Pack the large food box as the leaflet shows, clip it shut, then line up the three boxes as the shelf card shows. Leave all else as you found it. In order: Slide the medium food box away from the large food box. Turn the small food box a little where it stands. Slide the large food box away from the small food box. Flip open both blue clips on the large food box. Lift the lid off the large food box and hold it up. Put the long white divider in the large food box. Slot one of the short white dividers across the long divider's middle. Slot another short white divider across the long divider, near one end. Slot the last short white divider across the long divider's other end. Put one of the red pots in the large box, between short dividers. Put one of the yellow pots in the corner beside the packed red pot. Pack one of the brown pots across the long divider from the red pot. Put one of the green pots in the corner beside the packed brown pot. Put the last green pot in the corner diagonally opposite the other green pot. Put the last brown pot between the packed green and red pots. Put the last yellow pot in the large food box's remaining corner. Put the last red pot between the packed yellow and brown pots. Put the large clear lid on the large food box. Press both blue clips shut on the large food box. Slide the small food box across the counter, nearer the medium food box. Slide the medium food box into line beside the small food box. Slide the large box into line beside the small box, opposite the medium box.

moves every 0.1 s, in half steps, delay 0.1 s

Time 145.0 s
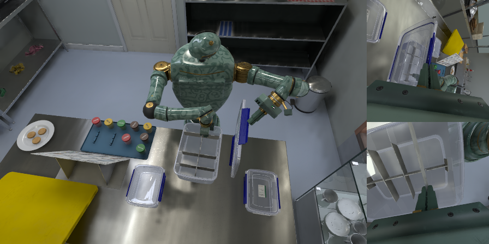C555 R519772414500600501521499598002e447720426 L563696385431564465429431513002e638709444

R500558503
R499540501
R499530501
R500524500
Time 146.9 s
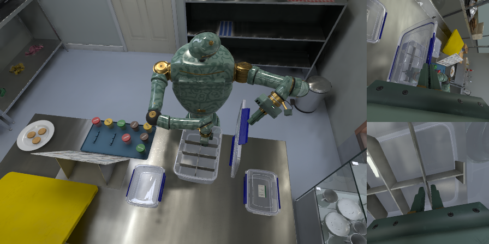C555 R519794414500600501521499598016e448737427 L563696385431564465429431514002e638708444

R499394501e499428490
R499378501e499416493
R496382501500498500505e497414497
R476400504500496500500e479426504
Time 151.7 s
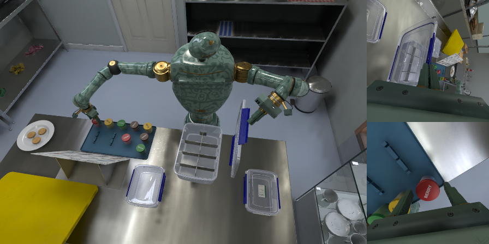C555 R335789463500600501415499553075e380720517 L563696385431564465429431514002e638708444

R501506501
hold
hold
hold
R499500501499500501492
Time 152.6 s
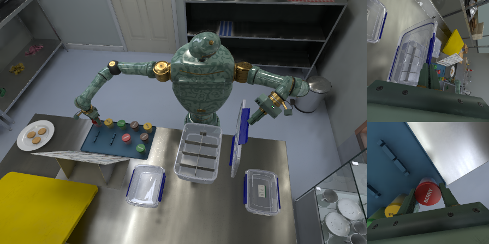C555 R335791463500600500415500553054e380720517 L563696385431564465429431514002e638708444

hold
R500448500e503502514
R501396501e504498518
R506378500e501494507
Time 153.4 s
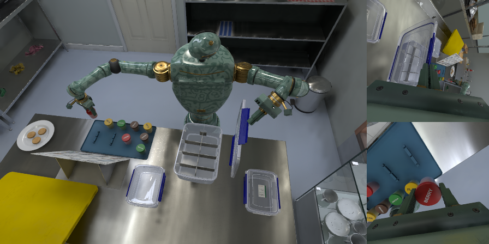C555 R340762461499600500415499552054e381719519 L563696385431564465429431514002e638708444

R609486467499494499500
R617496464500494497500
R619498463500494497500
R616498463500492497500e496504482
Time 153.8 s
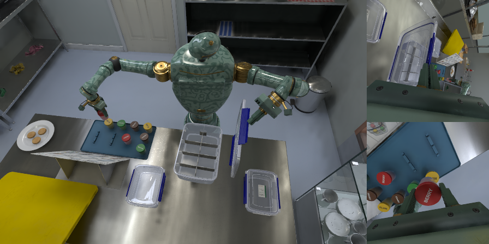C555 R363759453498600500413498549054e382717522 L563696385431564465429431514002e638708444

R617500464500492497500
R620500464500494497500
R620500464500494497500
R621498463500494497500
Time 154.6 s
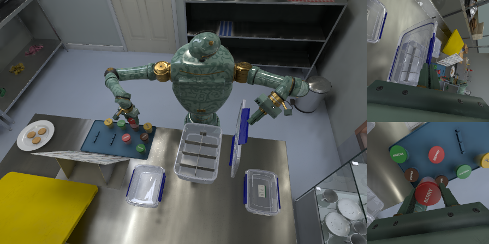C555 R414760436499600501408499539054e379720500 L563696385431564465429431513002e638708444

R619498465499494499500
R619498465499494499500
R617500467500494497500
R617500467500494497500
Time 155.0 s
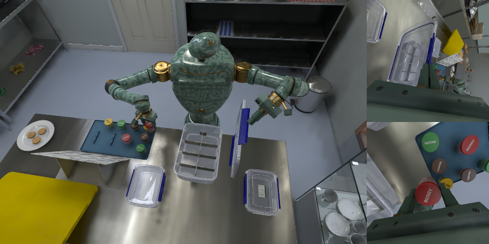C555 R440760428499600500406499535054e385722475 L563696385431564465429431513002e638708444

R619500468500494500500
R619500468500494500500
R620500467499492499500
R620500467497492497500
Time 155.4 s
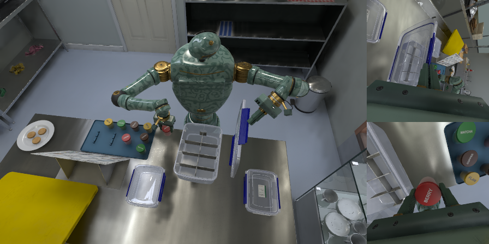C555 R466760420499600501405498531054e400721451 L563696385431564465429431513002e638708444

R620500470500494497500
R617500470500494497500e604504437
R619500468499494499500e610508446
R620500467499494499500
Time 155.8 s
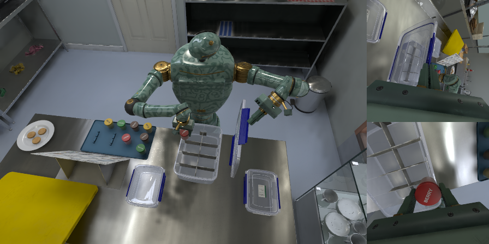C555 R492761412499600501403499526054e421720434 L563696385431564465429431513002e638708444

R619500468499494499500
R617502470497494497500
R609502473497494497500
R568500483
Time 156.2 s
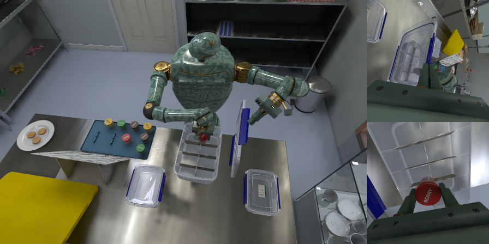C555 R517761404499600501402499521054e447720426 L563696385431564465429431513002e638708444

R521498496
hold
R499498501
hold
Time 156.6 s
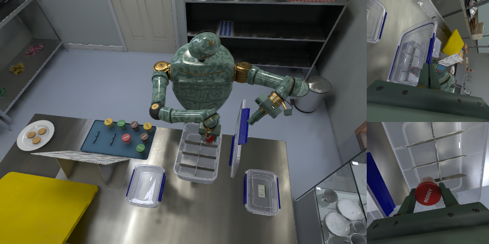C555 R523761403500600500402500521054e456720425 L563696385431564465429431514002e638709444

hold
R500534500
R499570499
R500580500e497572506
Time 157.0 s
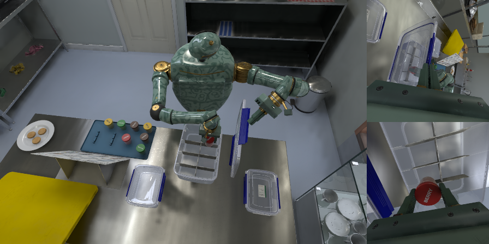C555 R523767403500600501402499521054e456723425 L563696385431564465429431514002e638708444

R500578500
R500570503
R500562503
R499550501499500499500
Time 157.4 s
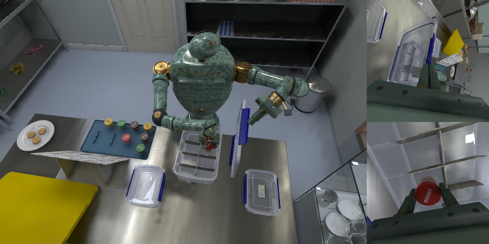C555 R523784403500600501402500520054e456737427 L563696385431564465429431513002e638709444

R500538500
R500522500
R500508503500500500514
hold
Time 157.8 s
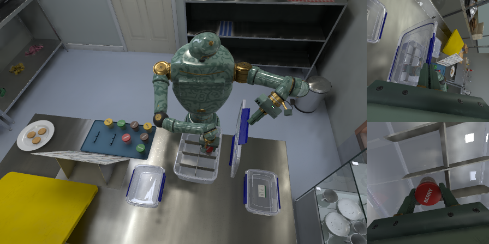C555 R523792402500600500402500520055e456744428 L563696385431564465429431514002e638709444

R499500501
hold
hold
hold
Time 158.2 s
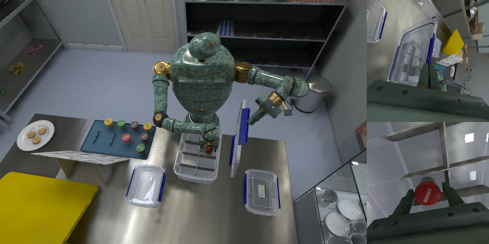C555 R523792402500600500402500520068e456744428 L563696385431564465429431513002e638709444

hold
R500446500
R500396500
R497382503
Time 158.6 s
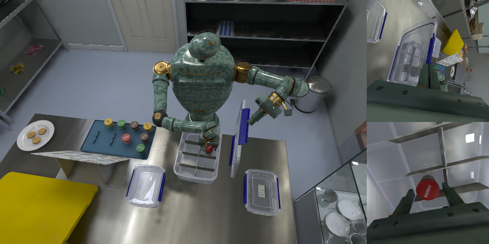C555 R523784402500600500402500521068e456741427 L563696385431564465429431514002e638709444

R492388506
R470408510
R445436516500502500503
R417462524500506500500
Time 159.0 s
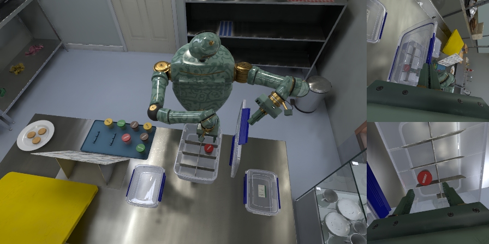C555 R519762404500600500402500521069e453723425 L563696385431564465429431514002e638709444

R395486529501506501503e400494519
R386496530501506501500
R384498532501508501500
R383498533503508500500
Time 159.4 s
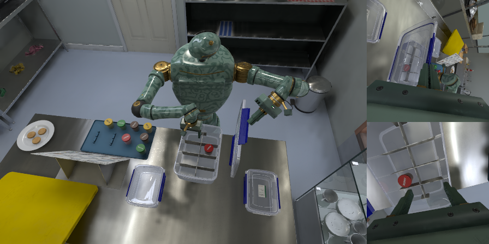C555 R496759410501600499403501526074e431720430 L563696385431564466429431514002e638708444

R383500533503506500504
R383500533501506501500
R384500535501506501503e410508574
R384500535503506503500e417508581
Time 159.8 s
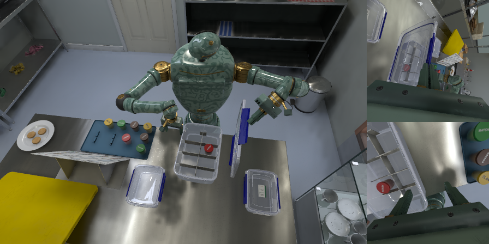C555 R471759417501600499405501531081e408720443 L563696385431564466429431514002e638708444

R384500535501508501500e420506592
R383500536501508501500e426506601
R383500536501506501504
R384500537501506501500
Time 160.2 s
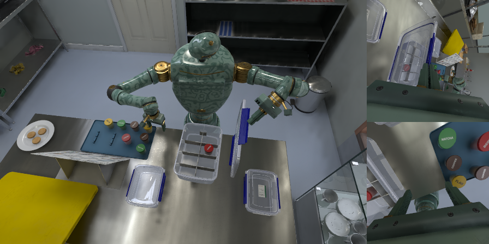C555 R445759425501600500407501536085e390722464 L563696385431564465429431514002e638709444

R384498540500508503500
R386500542500508503500
R384500540501508501500
R384500540501508501500
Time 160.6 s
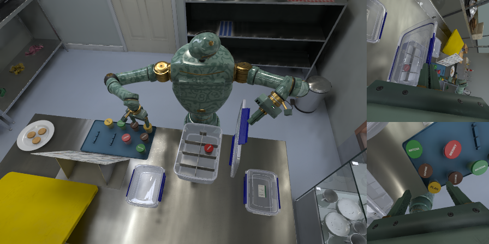C555 R420759434501600499409501541085e381722489 L563696385431564465429431514002e638709444

R387500543501506501500
R387498546500506503500
R388498544500508503500
R390500546501508501500
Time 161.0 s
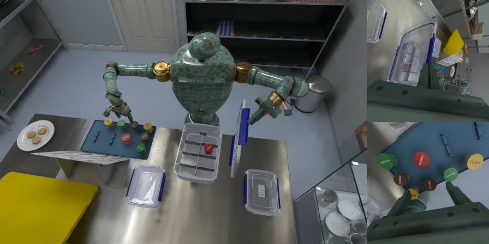C555 R396759443500600500411501546085e380718511 L563696385431564465429431514002e638709444

R387502546500508500500
R393506543499508501500e509502542
R396514543500506503500
R405536536501504501500
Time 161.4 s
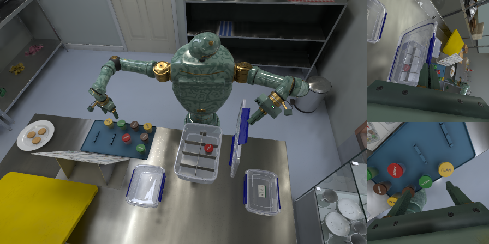C555 R372760453501600499414501551085e382717523 L563696385431564465429431514002e638709444

R421554529
R452538517500502503500
R484512507
hold
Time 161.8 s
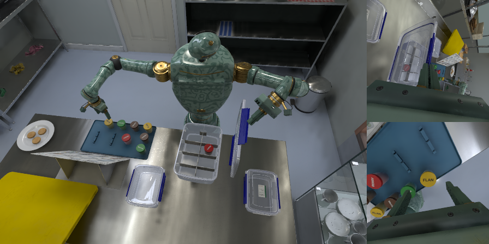C555 R358769459501600500415500553085e383718526 L563696385431564465429431514002e638709444

hold
hold
hold
hold
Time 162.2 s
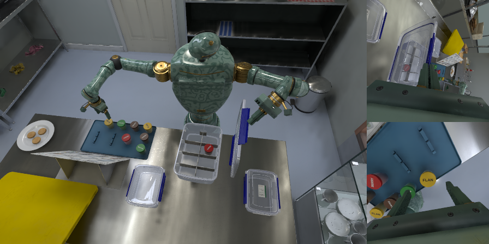C555 R358769459500600500415500553085e383718526 L563696385431564465429431514002e638708444

hold
R500530500500500500493
R500562500500500500490
R500568503e500516503
R500564503e500512500
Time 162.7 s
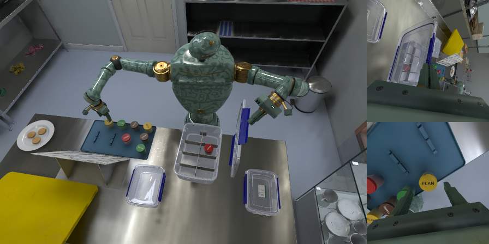C555 R358778459500600501415500553075e383718526 L563696385431564465429431513002e638708444

R501560501e499506496
R501554501
R500534500
R501516501497500500474
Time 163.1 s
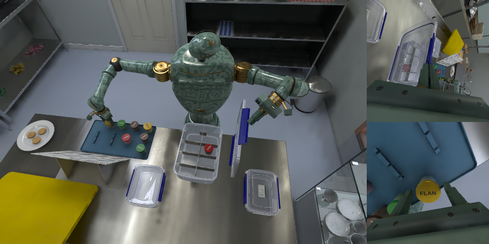C555 R358790459500600501415500553075e382720525 L563696385431564465429431514002e638708444

R500504500
R500500500500500500500
hold
hold
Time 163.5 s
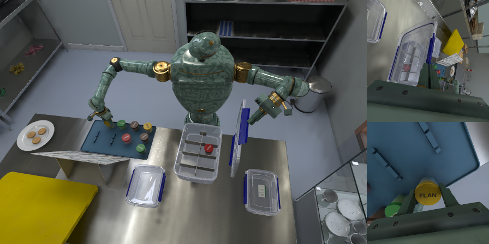C555 R358792459500600500415500553054e382721525 L563696385431564465429431514002e638708444

R501498501500500500492
hold
hold
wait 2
R500448500
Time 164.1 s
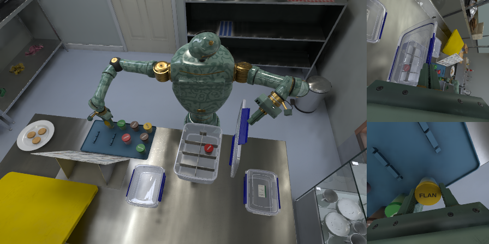C555 R358792459500600500415500553054e382720525 L563696385431564465429431513002e638708444

R500398500
R503382503
R508388500
R527410490501498499500e497494489
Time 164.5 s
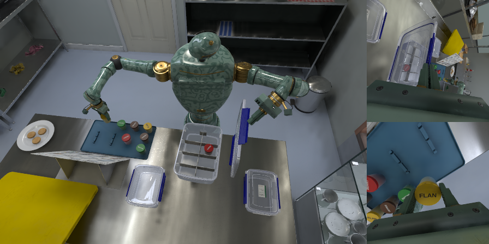C555 R359771459500600499415500553054e383718527 L563696385431564465429431514002e638708444

R551436477501496499500
R576464466500496500500
R596486457500494500500
R606494453501492499500
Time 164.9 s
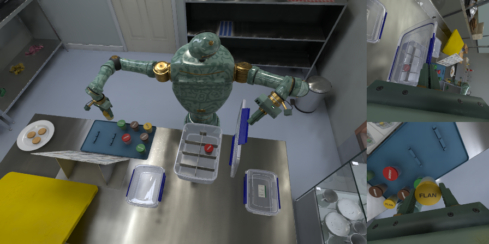C555 R371759452499600500413500550054e382717524 L563696385431564465429431514002e638709444

R609498450500494497500
R609500450500494497500
R610498451500492500500
R611498453500492500500
